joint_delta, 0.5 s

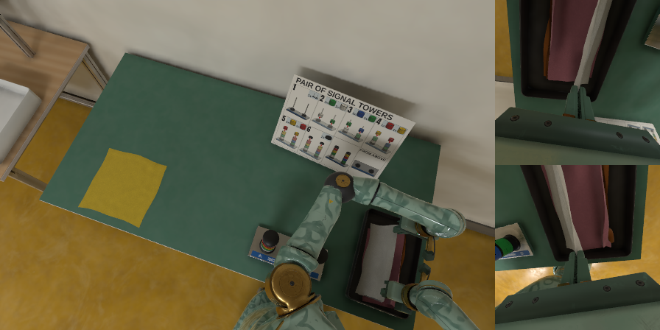R joints 120 3 -107 102 134 -74 68, 373 76 930, -13 13 -98, 69 -70 -18, 2. L joints 95 36 -80 91 139 -138 -29, 521 216 930, -14 14 -98, -68 71 20, 2. Torso joints 252. Base. Camera 2 281 2005, 16 32 -94, 89 -45 0

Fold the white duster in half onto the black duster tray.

R494506499500498501493501 L499491497488500498498502 B500500500
